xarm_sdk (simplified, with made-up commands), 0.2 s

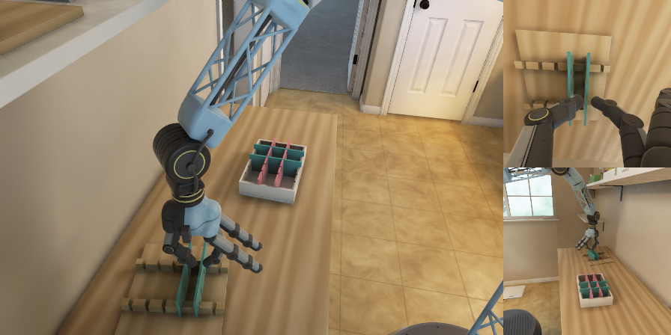R 805 10 109, -4 1 -100, -100 1 4, 12, tips 0 -19 176, 30 123 158, 0 17 178, -30 125 157. Base. Camera 689 547 757, 1 -80 -60, -100 -3 2
arm.set_servo_cartesian([805.1, 10.4, 109.5, 177.5, 0.3, -90.5])
arm.set_gripper_position(69)
arm.move_thumb(0.0, -18.6, 175.6)
arm.move_index(30.3, 123.1, 158.5)
arm.move_middle(0.0, 17.1, 177.8)
arm.move_ring(-30.3, 124.9, 156.8)
base.move(0.0, 0.0, 0.0)

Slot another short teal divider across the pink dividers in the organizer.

arm.set_servo_cartesian([805.3, 9.5, 97.3, 177.5, 0.3, -90.5])
arm.move_thumb(0.0, -17.9, 175.5)
arm.move_index(30.3, 125.6, 156.0)
arm.move_middle(0.0, 17.2, 177.8)
arm.move_ring(-30.3, 124.9, 157.0)
base.move(-0.1, 0.0, 0.0)
